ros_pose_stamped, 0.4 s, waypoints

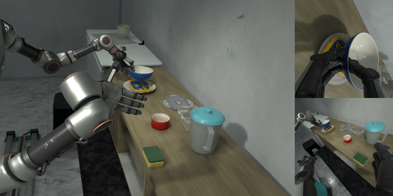R 526 -414 328, 57 70 -43, 72 -68 -15, 126, tips 0 -75 145, 23 74 147, 0 74 147, -23 74 147. L 787 398 104, 68 -23 -70, 42 -66 62, 2, tips 0 7 143, 23 -3 144, 0 -13 146, -23 -8 146. Base. Camera 340 -1205 717, 30 85 -43, 95 -30 7
right_pose: {position: {x: 0.5258, y: -0.4143, z: 0.3281}, orientation: {x: -0.792, y: -0.298, z: -0.459, w: 0.269}}
right_gripper: {position: 0.1261}
right_thumb: {thumb_x: 0.0000, thumb_y: -0.0753, thumb_z: 0.1451}
right_index: {index_x: 0.0230, index_y: 0.0736, index_z: 0.1467}
right_middle: {middle_x: 0.0000, middle_y: 0.0736, middle_z: 0.1467}
right_ring: {ring_x: -0.0230, ring_y: 0.0736, ring_z: 0.1467}
left_pose: {position: {x: 0.7867, y: 0.3976, z: 0.1038}, orientation: {x: 0.860, y: 0.332, z: 0.299, w: 0.246}}
left_gripper: {position: 0.0023}
left_thumb: {thumb_x: 0.0000, thumb_y: 0.0073, thumb_z: 0.1433}
left_index: {index_x: 0.0230, index_y: -0.0029, index_z: 0.1437}
left_middle: {middle_x: 0.0000, middle_y: -0.0127, middle_z: 0.1459}
left_ring: {ring_x: -0.0230, ring_y: -0.0080, ring_z: 0.1455}
base: {forward: 0.0000, left: 0.0000, turn_left: 0.000}

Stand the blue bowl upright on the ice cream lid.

right_pose: {position: {x: 0.5253, y: -0.4145, z: 0.3283}, orientation: {x: -0.792, y: -0.298, z: -0.460, w: 0.269}}
left_pose: {position: {x: 0.7861, y: 0.3932, z: 0.0865}, orientation: {x: 0.858, y: 0.321, z: 0.324, w: 0.237}}
left_gripper: {position: 0.0000}
left_thumb: {thumb_x: 0.0000, thumb_y: -0.0238, thumb_z: 0.1215}
left_index: {index_x: 0.0230, index_y: 0.0095, index_z: 0.1376}
left_middle: {middle_x: 0.0000, middle_y: 0.0038, middle_z: 0.1381}
left_ring: {ring_x: -0.0230, ring_y: 0.0124, ring_z: 0.1355}
